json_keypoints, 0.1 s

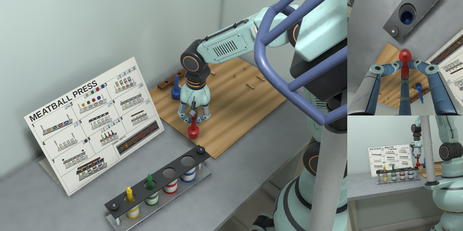R 382 17 182, 0 0 -100, 100 -7 0, 11, tips 0 -14 146, 12 7 146, -11 6 146. Base. Camera -61 787 1128, 39 -57 -73, -83 -56 0
{"arm": {"points": [381.5, 17.0, 302.4, 366.8, 17.7, 182.3, 397.3, 15.7, 182.5], "thumb": [0.0, -13.6, 145.9], "index": [11.9, 7.2, 145.7], "middle": [-10.9, 5.8, 145.7]}, "base": [0.0, 0.0, 0.000]}

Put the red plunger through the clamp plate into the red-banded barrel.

{"arm": {"points": [376.8, 63.9, 321.2, 366.9, 65.1, 201.2, 386.9, 63.8, 201.2], "thumb": [0.0, 0.4, 137.9], "index": [-5.0, -3.9, 134.7], "middle": [6.1, -3.2, 134.7]}, "base": [0.0, 0.1, 0.000]}
